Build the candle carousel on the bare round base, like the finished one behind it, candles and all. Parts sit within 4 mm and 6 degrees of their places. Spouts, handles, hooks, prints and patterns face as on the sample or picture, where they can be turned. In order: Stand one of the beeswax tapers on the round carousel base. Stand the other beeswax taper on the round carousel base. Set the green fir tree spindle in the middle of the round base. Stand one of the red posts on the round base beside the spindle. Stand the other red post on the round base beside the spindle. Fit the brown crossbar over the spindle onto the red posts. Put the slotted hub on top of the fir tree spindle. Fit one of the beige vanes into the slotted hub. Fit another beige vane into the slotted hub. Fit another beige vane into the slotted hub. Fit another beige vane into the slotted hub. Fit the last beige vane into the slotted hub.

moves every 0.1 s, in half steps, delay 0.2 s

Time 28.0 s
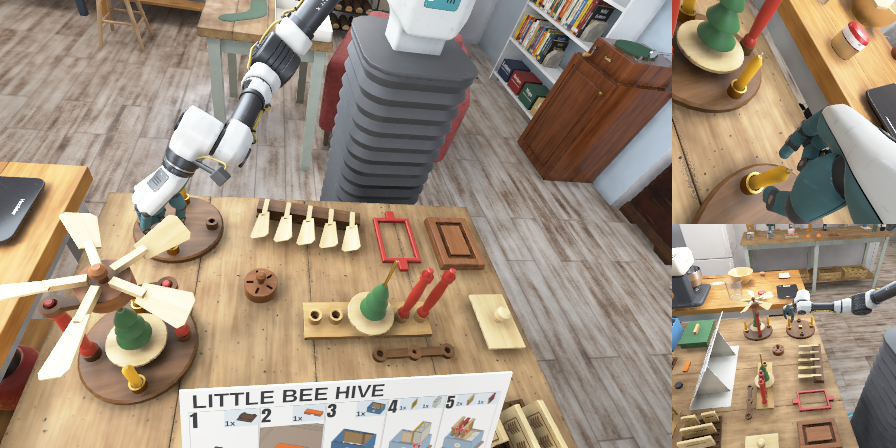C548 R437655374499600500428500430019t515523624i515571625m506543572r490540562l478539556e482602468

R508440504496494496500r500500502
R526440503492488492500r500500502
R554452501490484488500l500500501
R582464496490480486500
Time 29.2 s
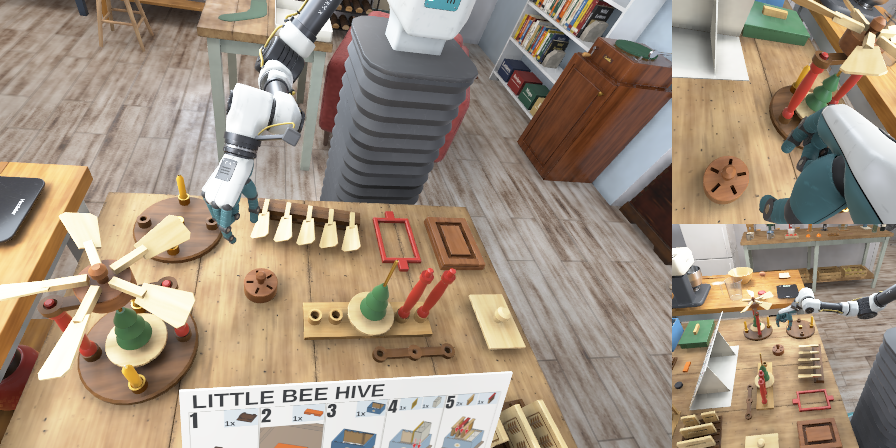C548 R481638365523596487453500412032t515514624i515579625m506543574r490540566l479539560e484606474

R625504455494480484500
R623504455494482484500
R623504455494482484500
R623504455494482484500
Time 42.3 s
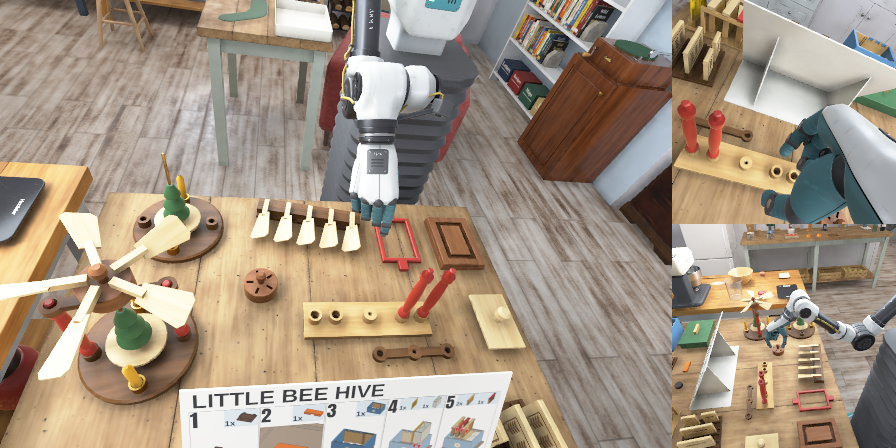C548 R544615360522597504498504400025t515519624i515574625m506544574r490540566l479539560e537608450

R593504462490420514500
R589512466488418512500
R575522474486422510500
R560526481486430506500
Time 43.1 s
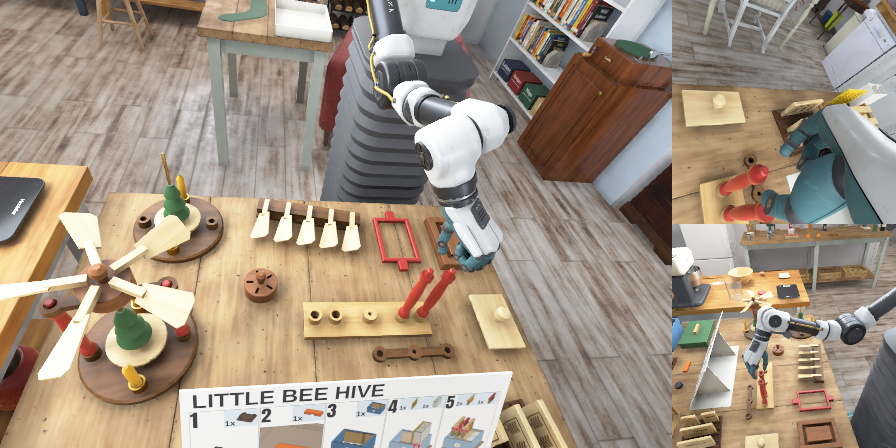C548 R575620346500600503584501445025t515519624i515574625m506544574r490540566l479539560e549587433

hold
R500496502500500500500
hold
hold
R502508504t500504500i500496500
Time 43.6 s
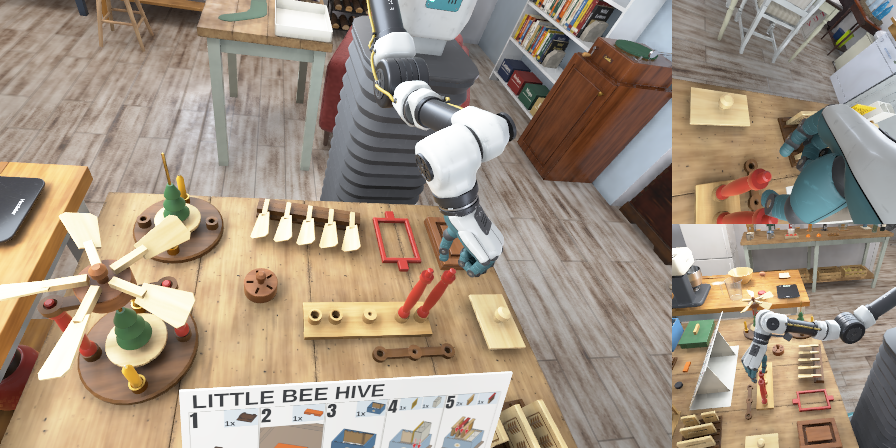C548 R577622346500600500588500452025t515519624i515574625m506544574r490540566l479539560e549586432

R502520504
R502528504t500504500i500496500
R502528502t500503500i500496500
R502522502t500503500i500496500
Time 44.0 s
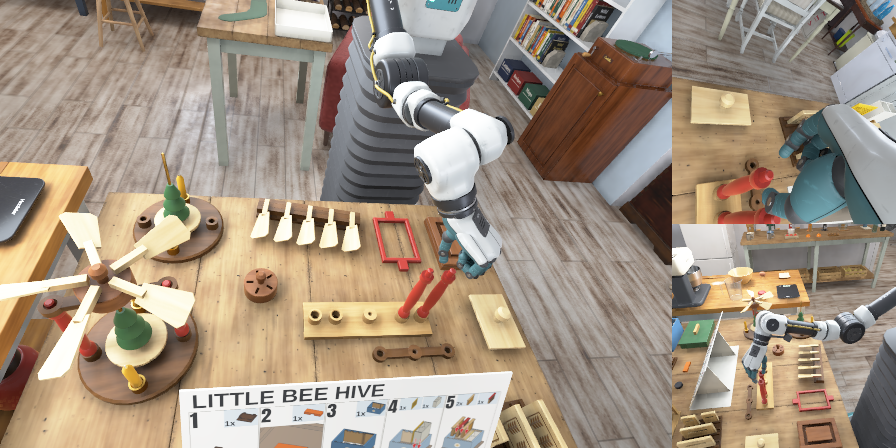C548 R577624346500600500588500452020t515522624i515571625m506544574r490540566l479539560e549586433

R502514504t500503500i500496500
Rt500504500i500496500
R502500504i500496500
Rt500504500i500495500
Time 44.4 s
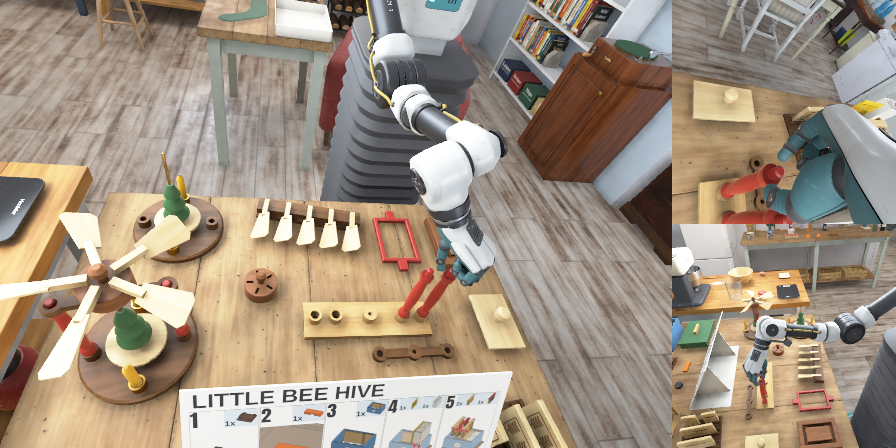C548 R577629346500600500588500453015t515526624i516567625m506544574r490540566l479539560e549587433

Rt500504500i500495500
Ri500495500
Rt499504500i500495500
Rt499504500i500495500
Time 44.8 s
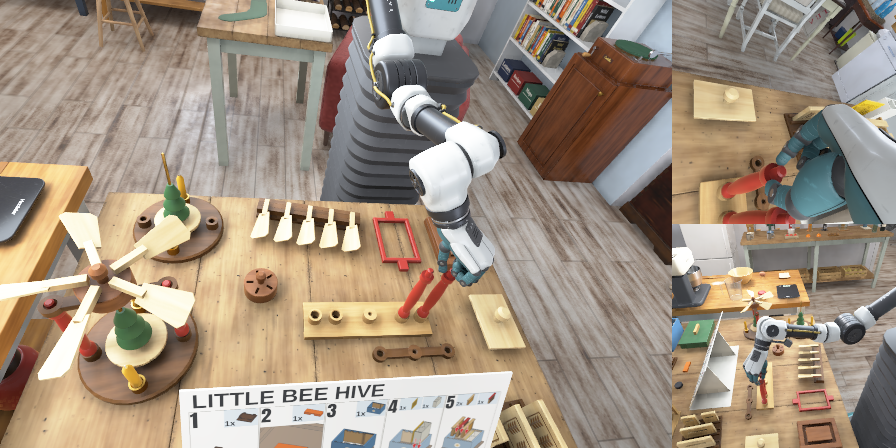C548 R577630346500600500588500452008t516530624i516561625m506544574r490540566l479539560e549587433

R502494502t500504500i501495500
R502486502t500501499i500497499
R500476502t501506498i501493497m500500499r500500499l500500499
R500466502t502510497i502490496m500500497r500500497l501500497
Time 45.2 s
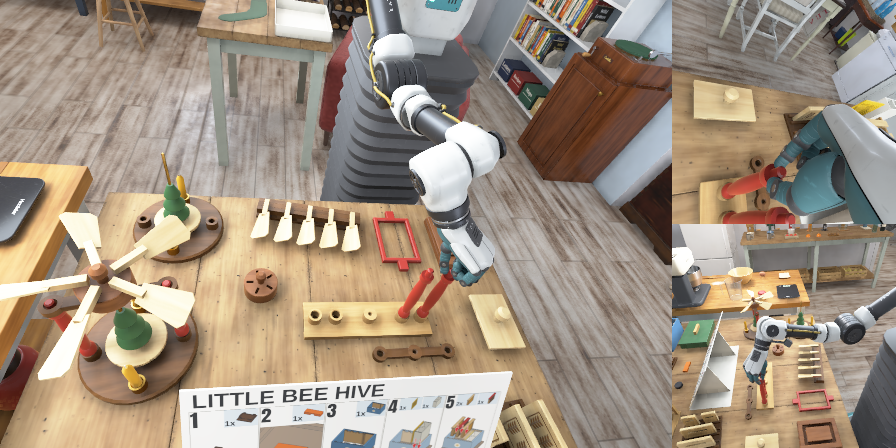C548 R577630346500600500588500452003t515533625i516557626m506544574r490540566l479539560e549587433

R502462502t502512496i502490496
R502472502m500500497r500500497l501501497
Rt501511497i501490496m500500497r500500497l501501497
Rm500500497r500500497
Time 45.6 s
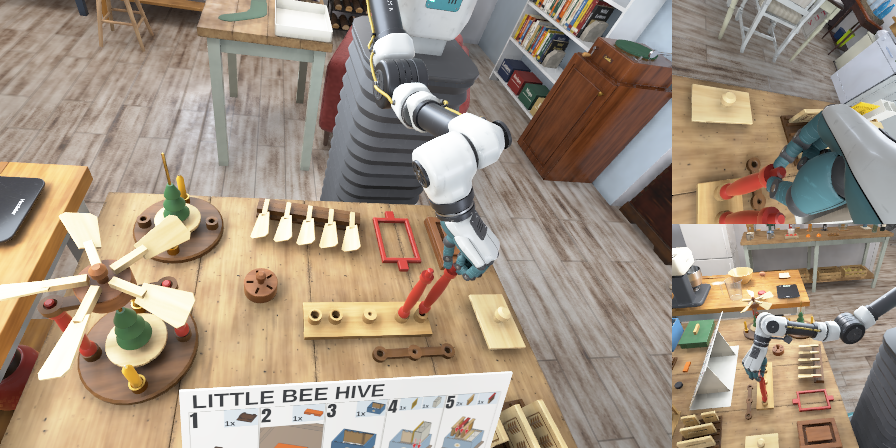C548 R577624346500600500588500452001t515534624i516556625m506544572r490540563l479539557e549586433

Ri502489496m500500497r500500497l500500498
hold
R502494504500502500500m500500497r500501497l500500498
R500492504500508498500
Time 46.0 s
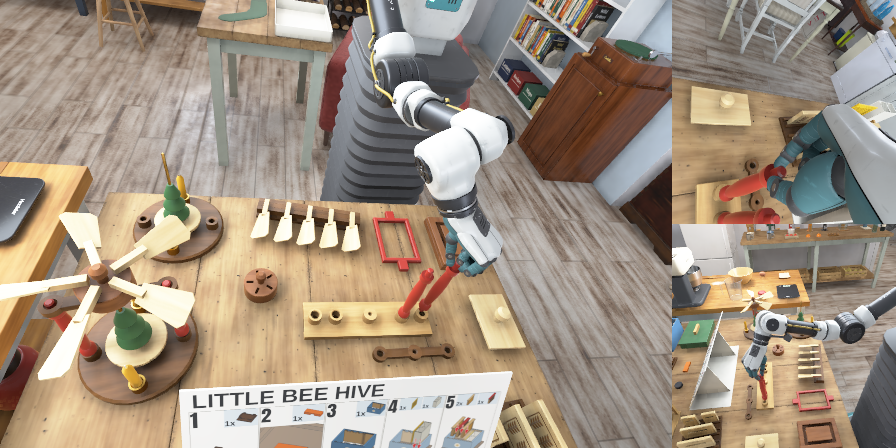C548 R577623346500600500588500452001t515534624i516556625m507544568r490540560l479540554e549586432

R500490506502518496500m500500497l500501498
R496488508502526496500
R486484518502536494500m500501498r499501499l500501499
R473482533502546494500
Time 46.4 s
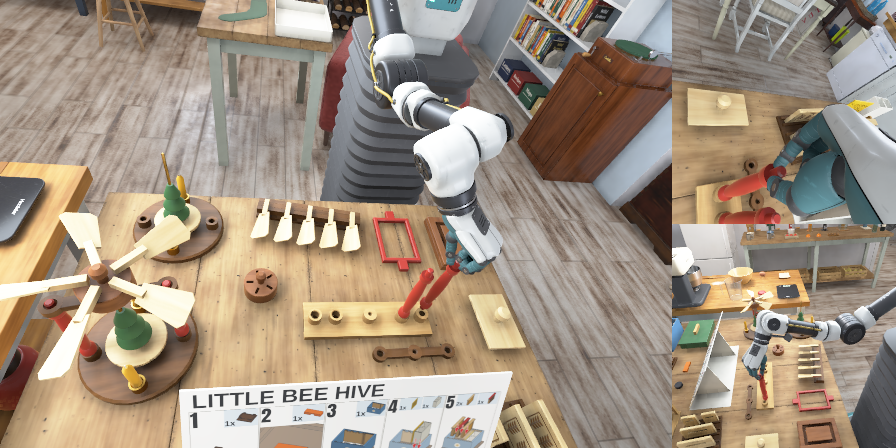C548 R576622346502600501585499447001t515534624i517556625m507544565r491541557l479540552e549588433

R451482547504552492500
R429482553504558492500m500500499r500502499l500501500
R405480552504558492500
R385480546504558492500
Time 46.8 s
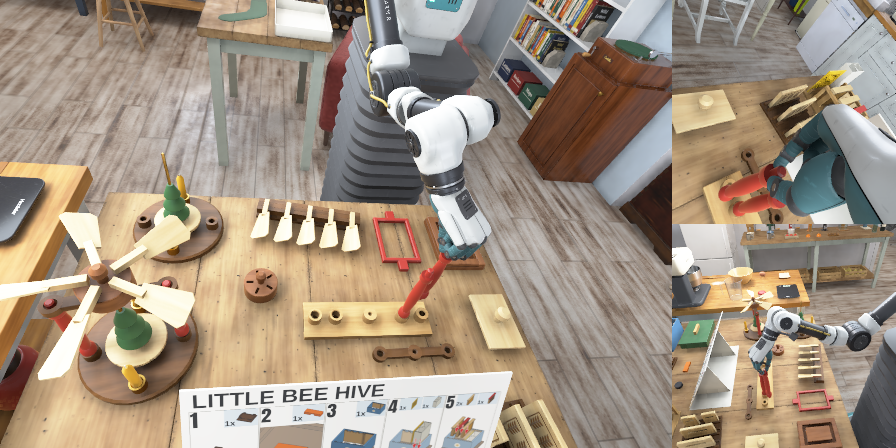C548 R571620351507600501566497425002t515534624i517556625m507545563r490541556l478541551e549598442

R373478535504556494500
R367476529504556496500
R366472525504554496500
R368472525504554498500
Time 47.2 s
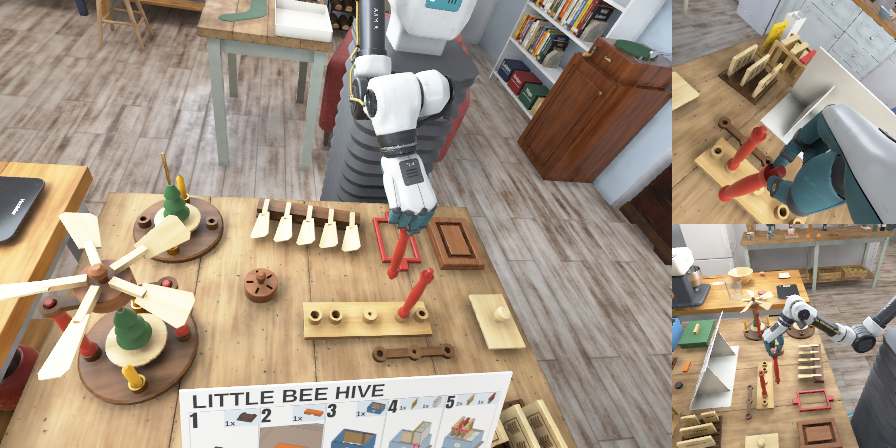C548 R549616360513599500531496405001t515534624i517556625m507545563r490543556l478542551e538608451

R368470523502554500500
R368470523502554500500
R368470521502556502500
R366470521502556502500
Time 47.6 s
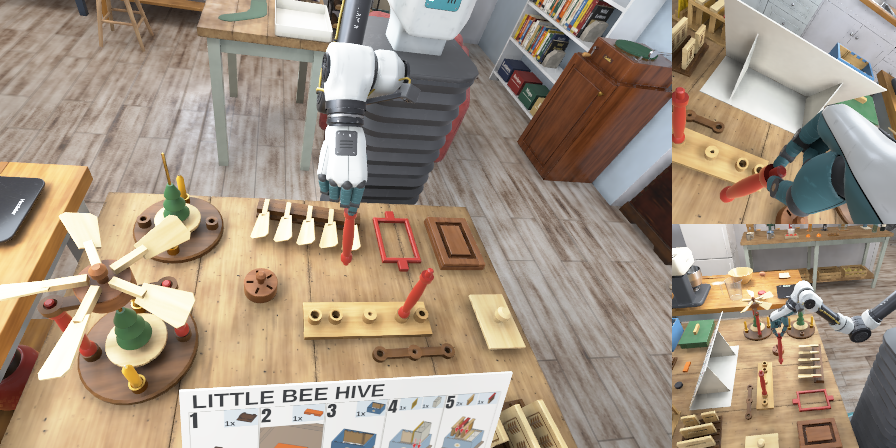C548 R522611364514599496493497400001t515534624i517556625m507545563r490543556l478542551e519610455

R368470521502556502500t502511497
R368470519500556502500
R370472519500556502500
R370472521500558502500
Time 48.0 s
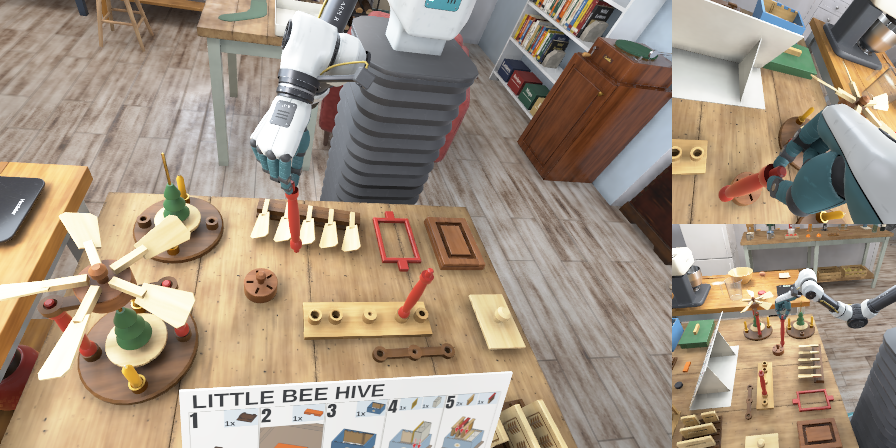C548 R495606367511599493456498410001t515534624i517556625m507545563r490543556l478542551e498606458

R368472523502558504500
R370472523502558504500
R373476527504558504500
R373480533506558504500
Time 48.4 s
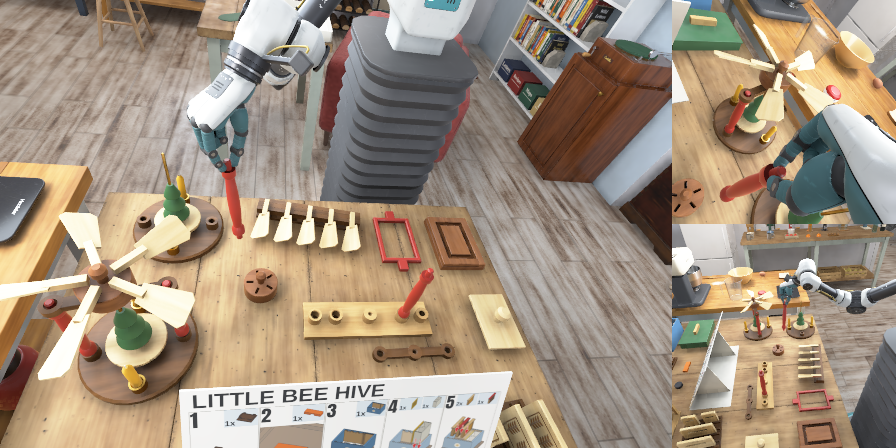C548 R468601370507599489425498434001t515534624i517556625m507545563r490543556l478542551e481597460

R379490541508560504500
R385502548510560504500
R399520550510556502500
R415540546508550502500
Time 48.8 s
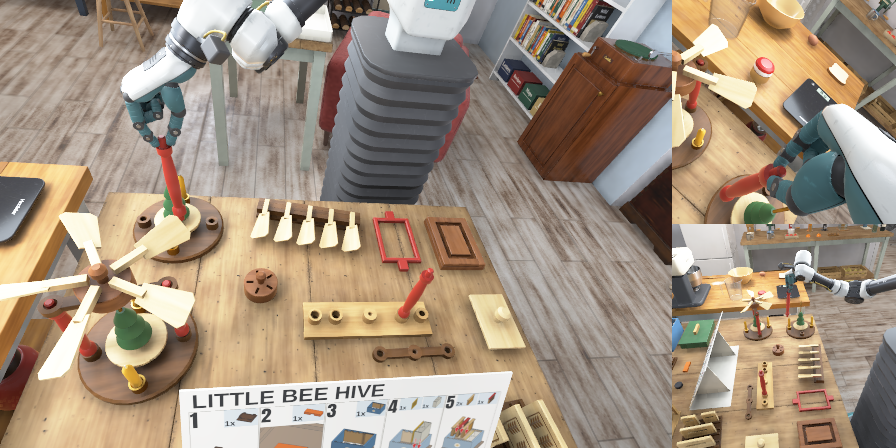C548 R441598376501600492405498469001t515534624i517556625m507545563r490543556l478542551e473589459

R433558537506544502500
R449570529506536502500
R463572527504532500500
R473564529502526498500
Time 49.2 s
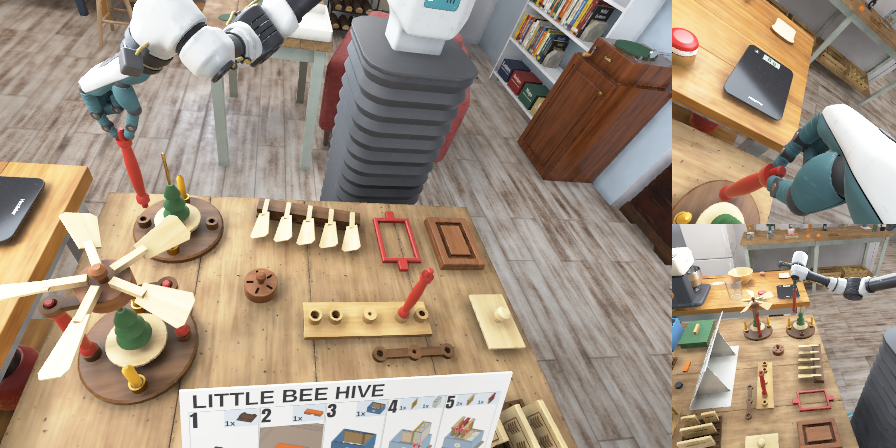C548 R423606385499600497400499505001t515534624i517556625m507545563r490543556l478542551e472586458

R483548528502522498500
R491532526502516498500t503511497
R496516518500508500500
hold
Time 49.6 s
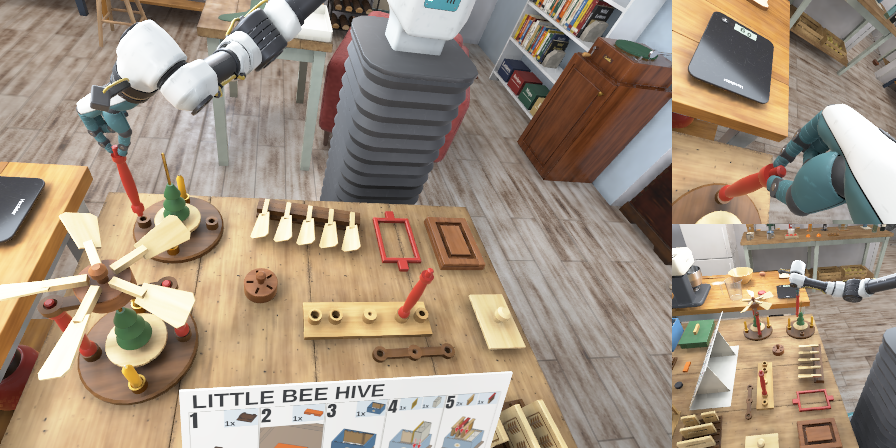C548 R416619390500600500403500524001t515534624i517556625m507545563r490543556l478542551e474587457

R502496504
R504494502500500500500
hold
R502496502
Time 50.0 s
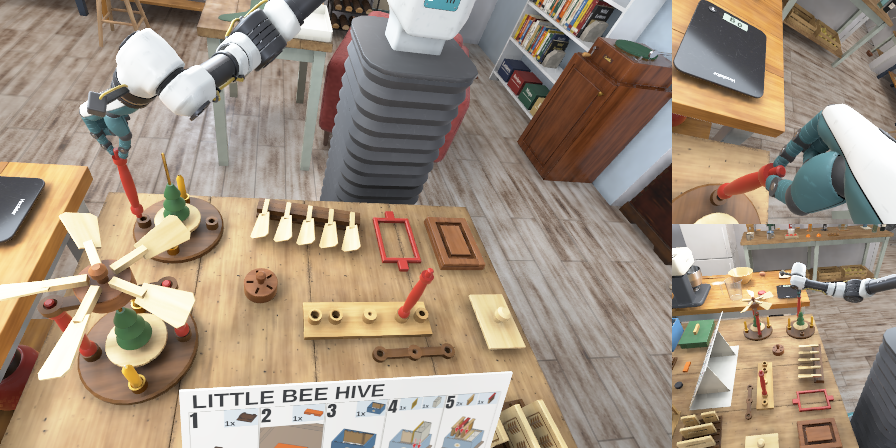C548 R415622392500600500404500528001t517534624i517556625m507545563r490543556l478542551e473588458

R504500504
R506504506
R508504508
R506502506
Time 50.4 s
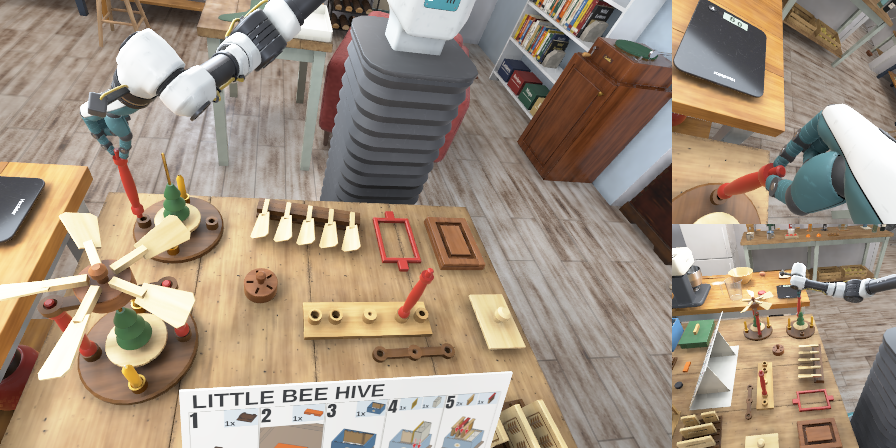C548 R415622392500600500404500528001t517534624i517556625m507545563r490543556l478542551e473588458

R504504504
R502506502
R502510502
R502508502
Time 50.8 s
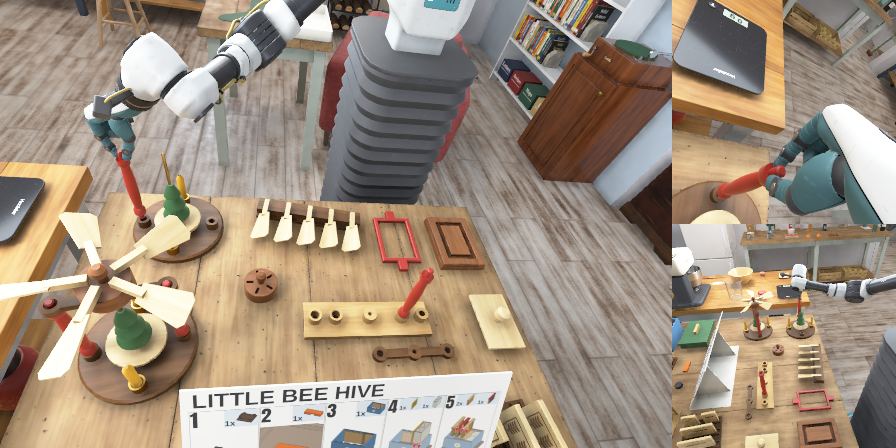C548 R416624393500600500404500528001t517534624i517556625m507545563r490543556l478542551e473589460

R504506502
hold
hold
R502500502
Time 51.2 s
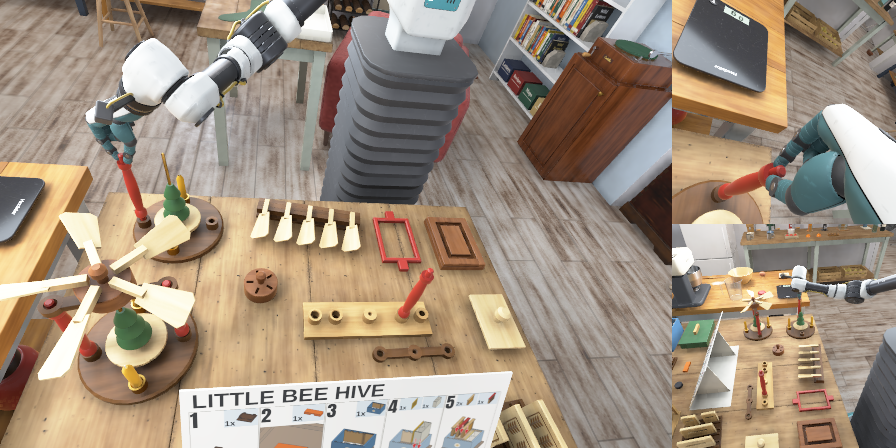C548 R416625393500600500404500528001t517534624i517556625m507545563r490543556l478542551e474589460

hold
R502502500t500511497i501490497
R504504498
R506510496
R508520496
R506528498
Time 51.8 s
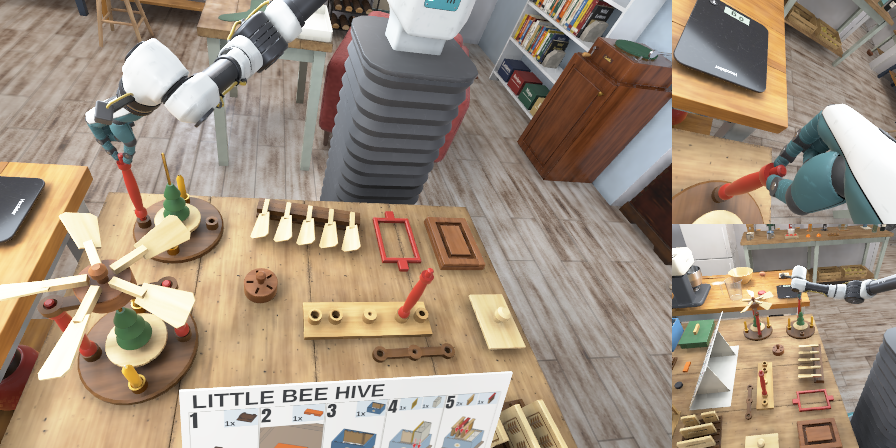C548 R416625392500600500404500528001t516535624i516557626m507545562r490543556l478542551e474589459

R506534500
R504538500
R504534502
R504528502i502488496
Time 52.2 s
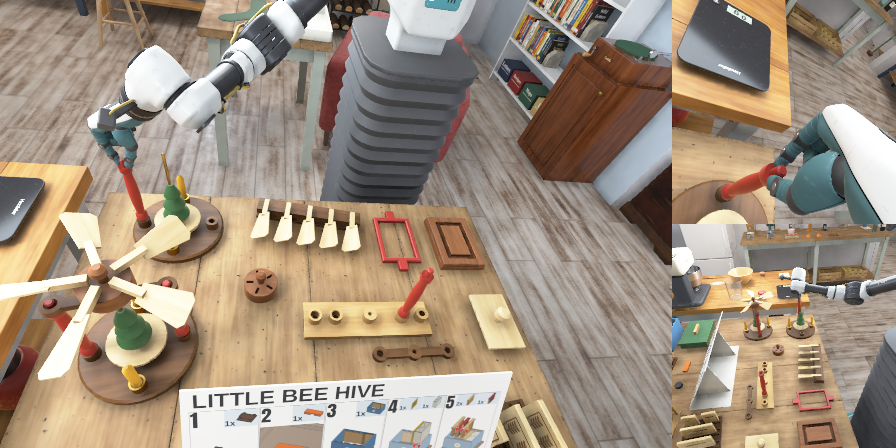C548 R416628392499600499404499528001t516535624i516556626m507545562r490543556l478542551e475590458

hold
R506524502
R506518502
R506510502
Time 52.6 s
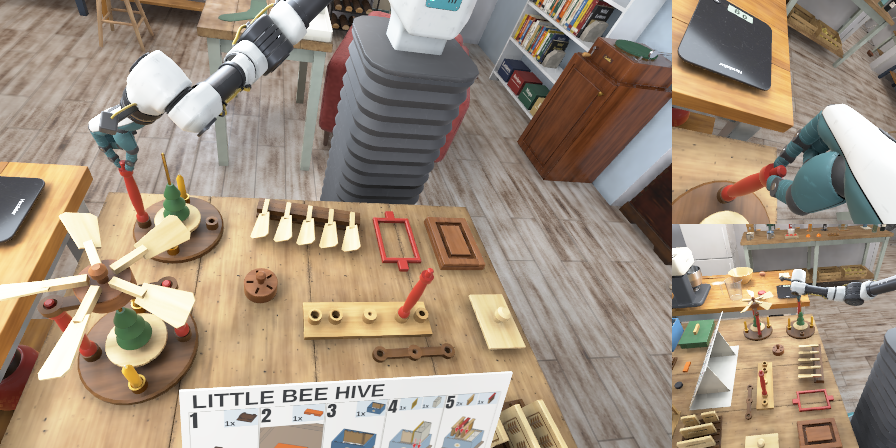C548 R416629392498600499404499528001t516534624i516556626m507545562r490543556l478542551e476590458

R506502502
R506498502
hold
R504498502
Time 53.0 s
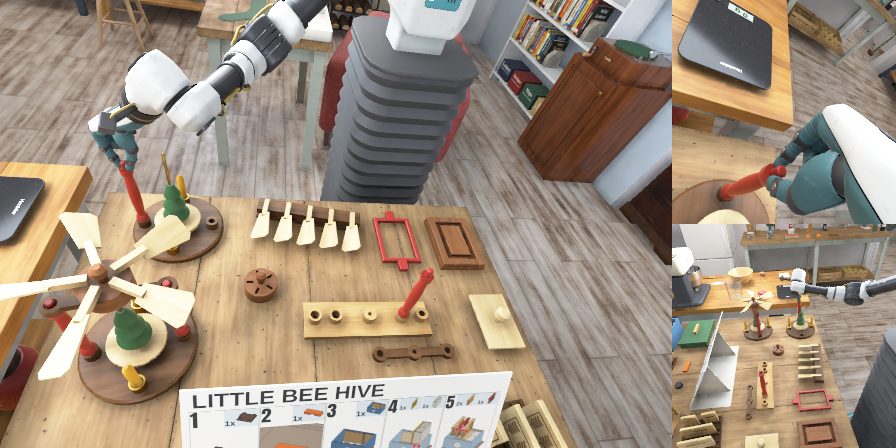C548 R416629392499600500404500528001t516534624i516556626m507545562r490543556l478542551e476590458

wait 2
R504496502t500505498i501494498
Rt500499500i500499500
Rt500498500i500502500
R502494502t500496500i499504500
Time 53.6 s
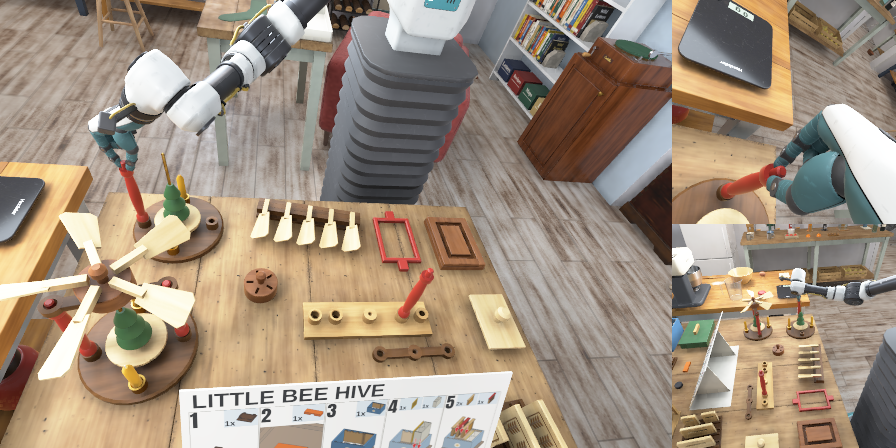C548 R416629391500600500404500528002t515534624i516556626m507545562r490543556l478542551e476590458

Rt500493500i499510500m500500502r500499502l500499501
Rt500495500i499510499m500497504r500497503l501498505
Rt500498500i500506500m500500505r500498506l500499503
Rt500501500i500501500m500498506r500499504l501499505
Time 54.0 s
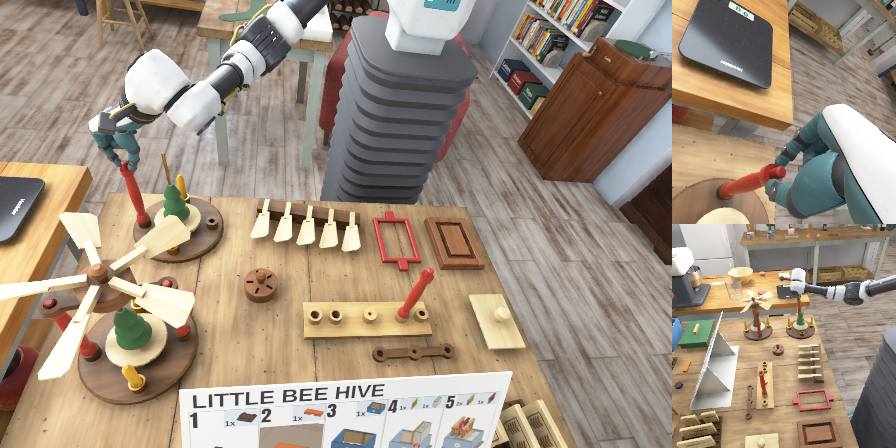C548 R416629391500600500404500528009t515529624i515561626m507545563r490543556l478542551e476590458

Rm499500507l501499504
R502490502t500493500i500507500r500500502
R502482502m500501504r500500502l500499502
R506466500500496500500r500500502
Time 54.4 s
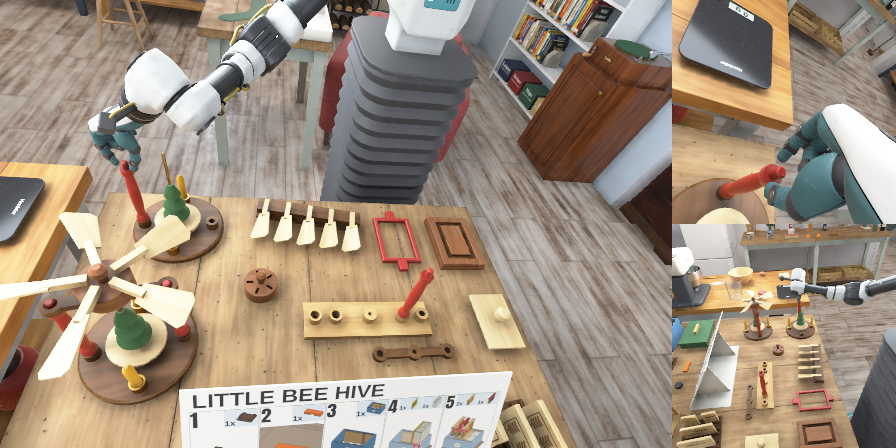C548 R416628391500600500404500528012t515527624i515567626m507543569r490540561l478540556e476590458

R510448496500492500500r500500502l500500501
R524436490500484500500r500500502
R542436479500474498500r500500502
R567448469500466498500
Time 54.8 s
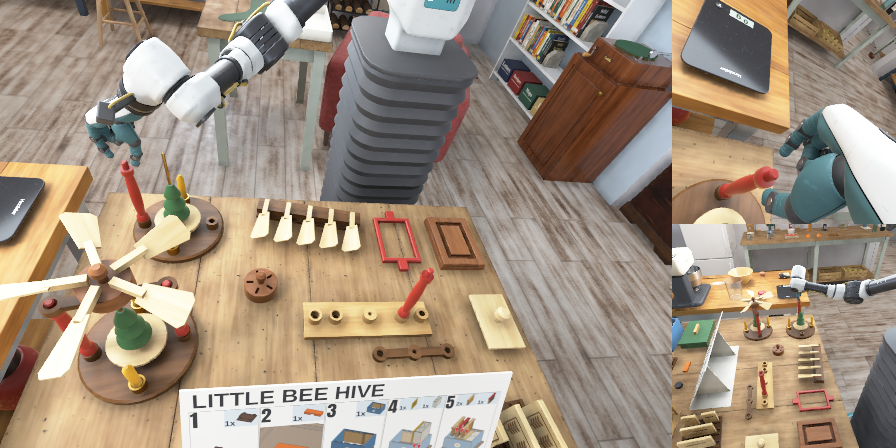C548 R417623391500600500403500525023t515520624i515574626m506543574r490540564l478539559e474589458

R591464458500460498500
R611482452500456498500
R623490449500454498500
R629496449500452498500
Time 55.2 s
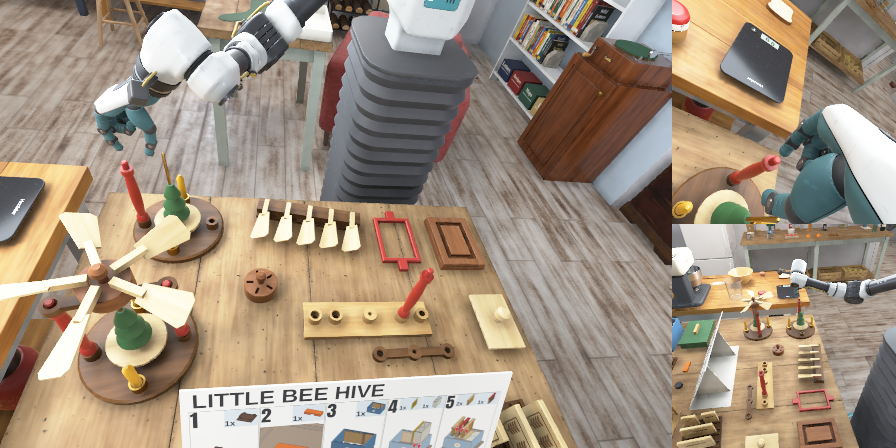C548 R429613385501600500400501504024t515520624i515574626m507543574r490540566l478539559e475590458

R629496451500450498500
R631498453500448500500
R631498455498446500500
R633500455498444498500
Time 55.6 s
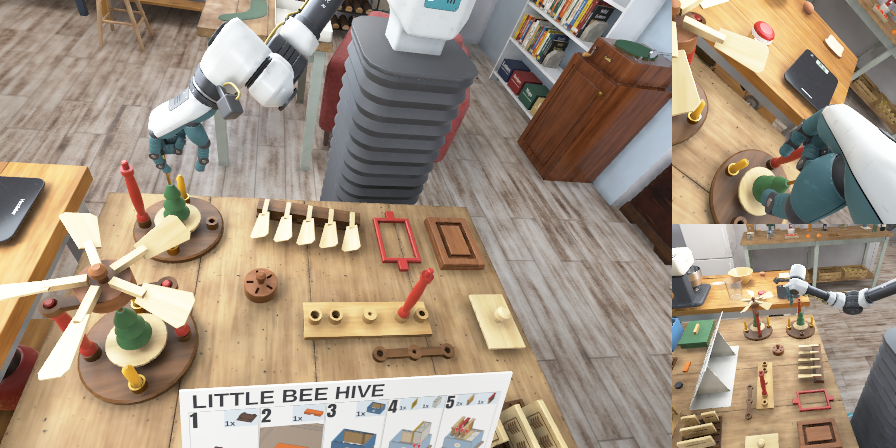C548 R454612375501600501404502471024t515520624i515574626m507543574r490540566l478539559e488598454

R631500457498442498500
R631500457500442498500
R629500457500442500500
R629502457498440498500
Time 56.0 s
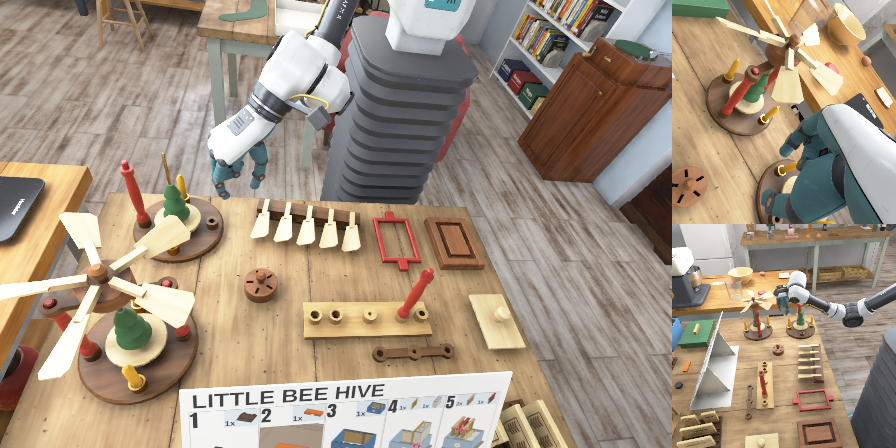C548 R480613366501600501422502437024t515520624i515574626m507543574r490540566l478539559e505604451

R631504459498440498500
R631502457498438498500
R631502457500438500500
R629502457500438498500
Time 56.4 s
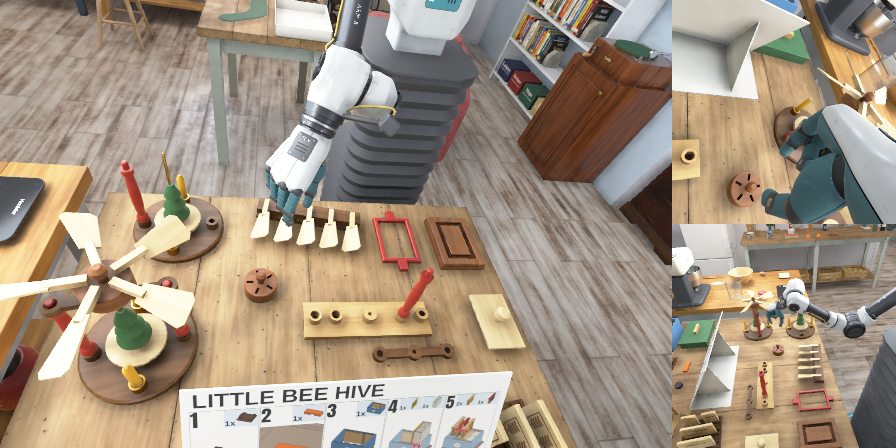C548 R506614357502600501454502411024t515520624i515574626m507543574r490540566l478539559e522605447

R627504459500438498500
R623504463500438498500
R615506468500436498500
R606508476498434498500
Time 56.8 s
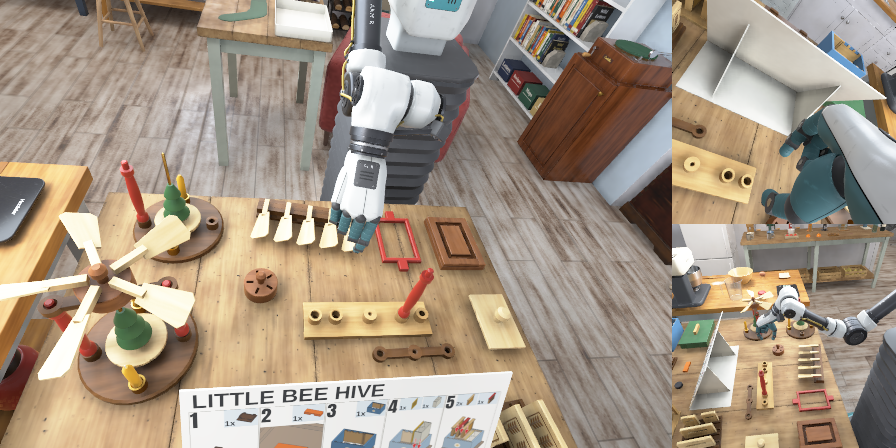C548 R532615349501600502496502400024t515520624i515574626m507543574r490540566l479539559e536601443

R596514486498430500500
R584518496496430500500
R568520503496432500500
R552518509496444498500
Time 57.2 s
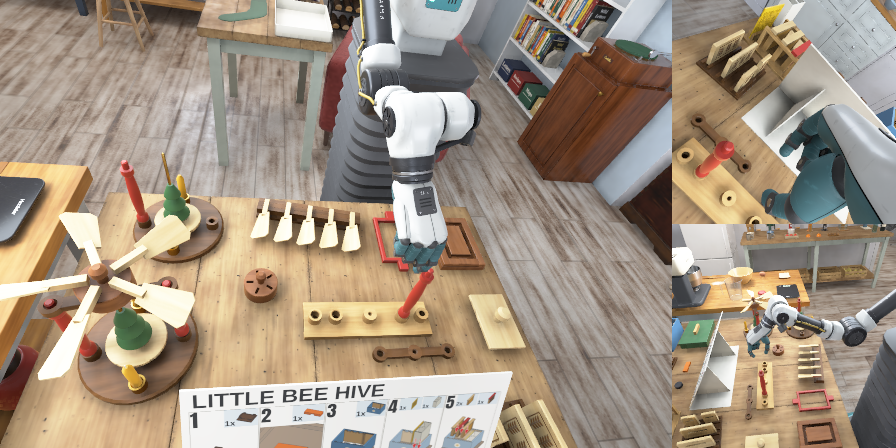C548 R554617343500600503541502409024t515520624i515574626m507543574r490540566l479539559e544595438

R534514511498460498500
R518508510498476500500
hold
R502498504500496500500
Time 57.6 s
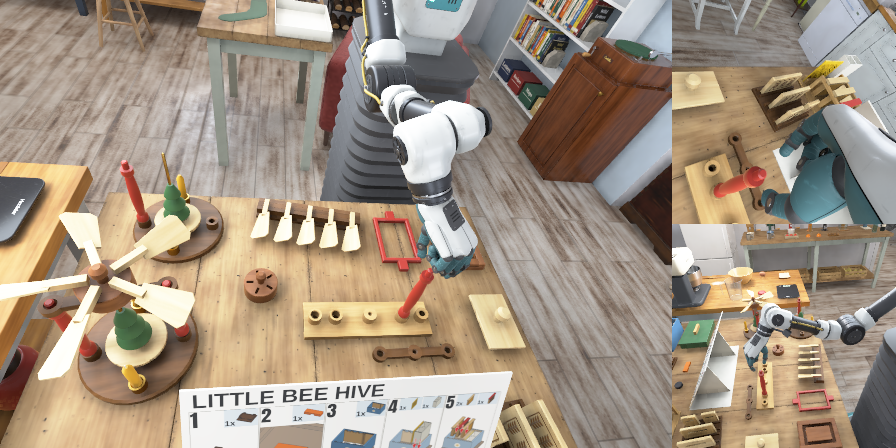C548 R565621344500600500573500432024t515520624i515574626m507543574r490540566l479539559e545592435

R502496504
hold
R502498502t500505500i500494500
R502508502
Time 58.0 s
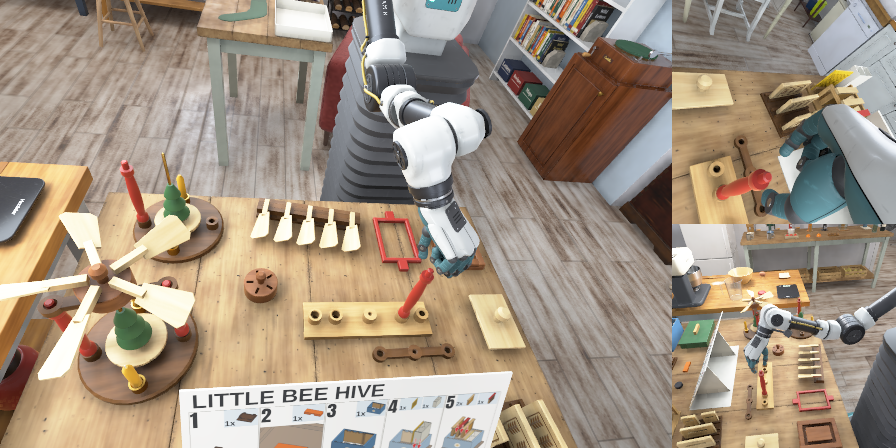C548 R566622345500600500577500436024t515520624i515574626m507543574r490540566l479539559e545591435

R502518502t500505500i500494500
R500528504t500504500i500494500
R500528504t500504500i500494500
R502522504t500504500i500494500
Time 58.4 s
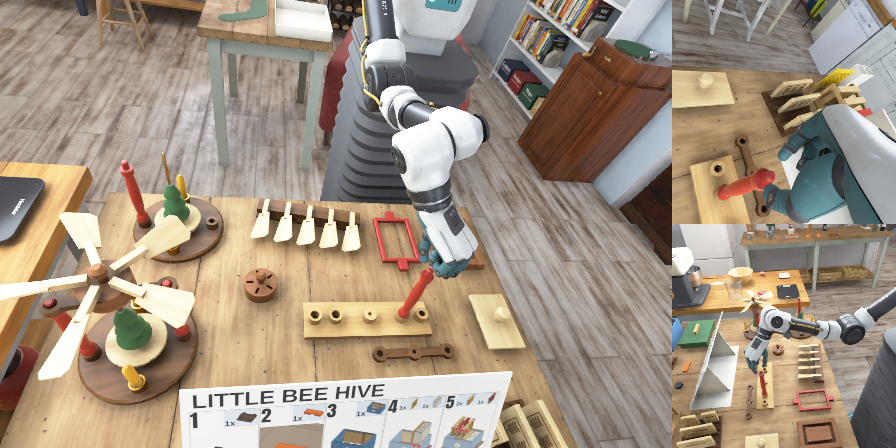C548 R566624345500600500577500436016t515525624i515568626m507543574r490540566l479539559e545592435

R502512502t499504500i500494500
R502504502t500504500i501494500
Rt500504500i501493500
Rt500505500i501493500
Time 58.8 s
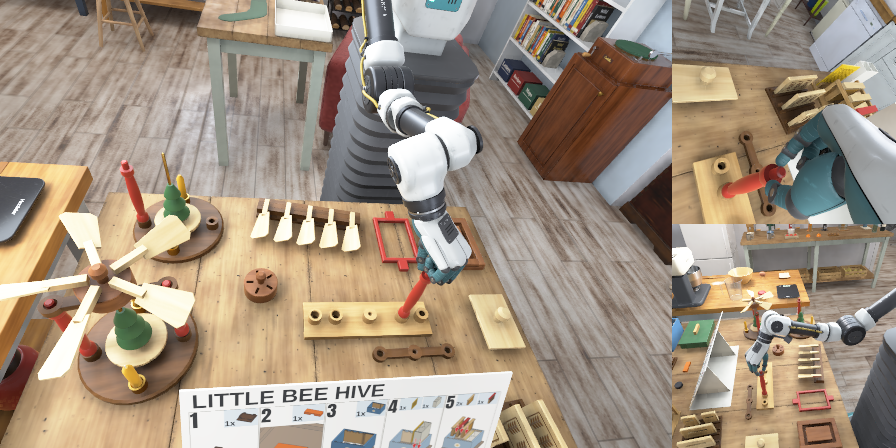C548 R566629345500600500576500436007t515530624i515560626m507543574r490540566l479539559e544593436

Rt500505500
Rt500504499i500495498
Rt501508497i502491496m500500497r500500498l500500498
Rt501512496i502487495r500500497l501500497
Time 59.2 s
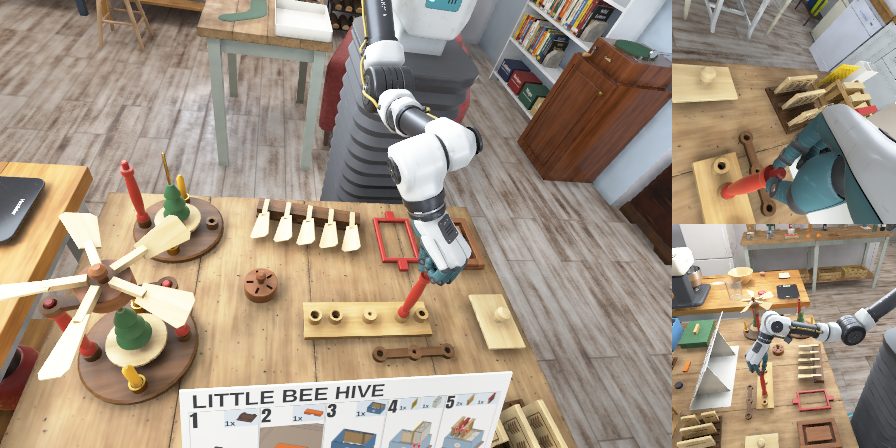C548 R566629345500600500576500436002t515533625i516556627m507543574r490540566l479539559e544593436

Ri502488495m500500497r500500497
R502486502t501513496i502487495m500500497r500500497l501501497
R502476502m500500497r500500497
R502464502m500500497r500500497l500500498
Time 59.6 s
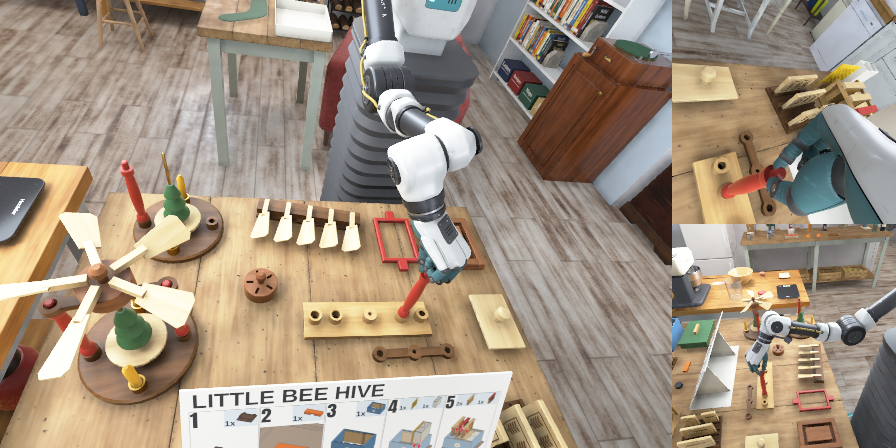C548 R566630345500600500576500436001t515533624i516555626m507544571r490540563l479539557e544593436

R502462502m500500497r500500497l500500498
R502472502
Rt501512497m500500497r500501497l500501498
R502496504
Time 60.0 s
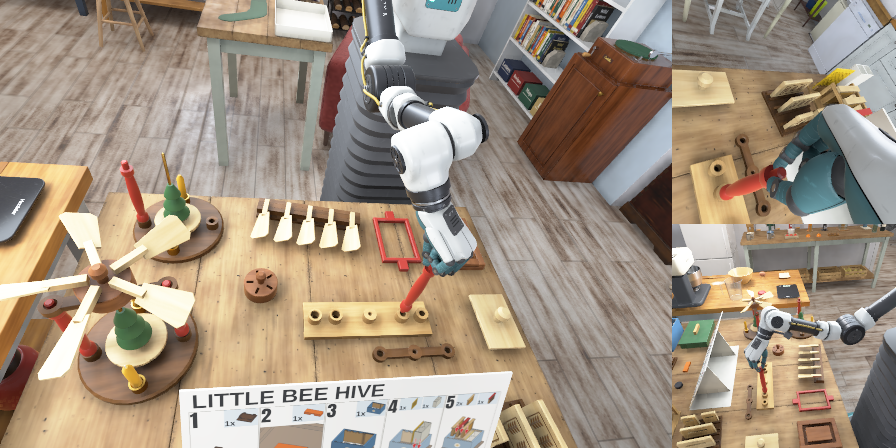C548 R566623344500600500576500436001t515533624i516555626m507544567r490540559l479540554e545592435

Rm500500497l500501498
Rm500501498r499501499
R494496506500504500500
R482492510500512500500
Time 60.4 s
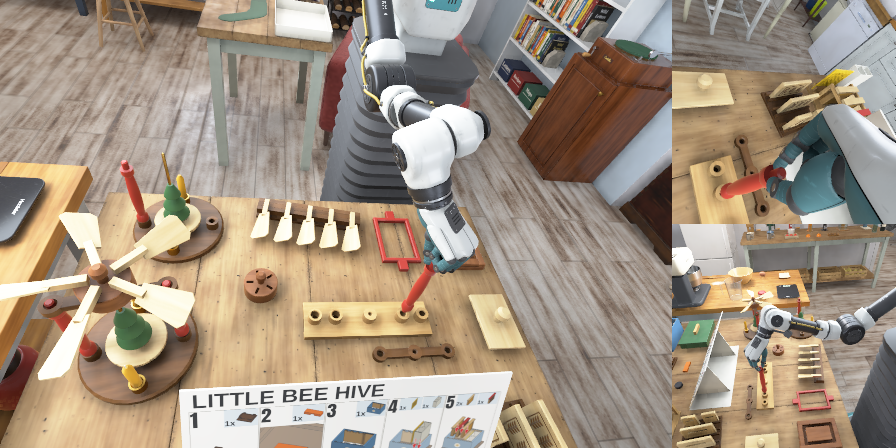C548 R566623345500600500576500436001t515533625i516555626m507544564r490541557l478541551e545591435

R458488519500524500500r500502499l500501500
R435484531502534498500
R411484544502546498500
R393482552502552500500
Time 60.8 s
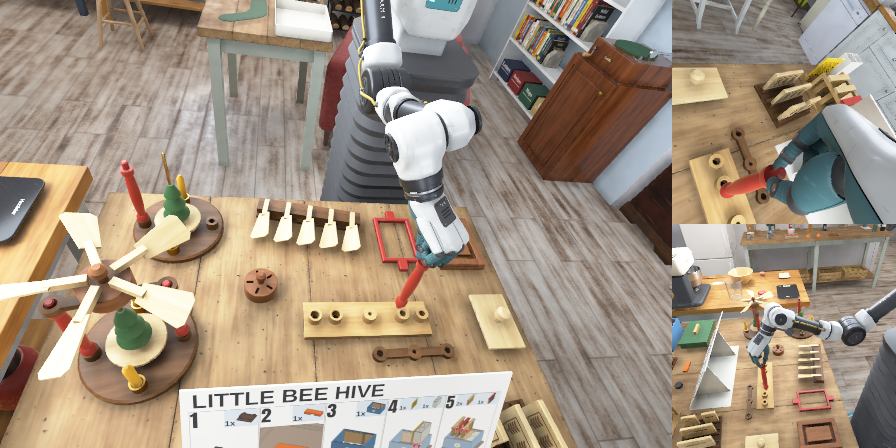C548 R560622347500600500569500427002t515533625i516555626m507545563r490543556l478542551e543594437

R381482558502556500500
R379484559500556502500
R377488561500556502500
R379490559500556502500
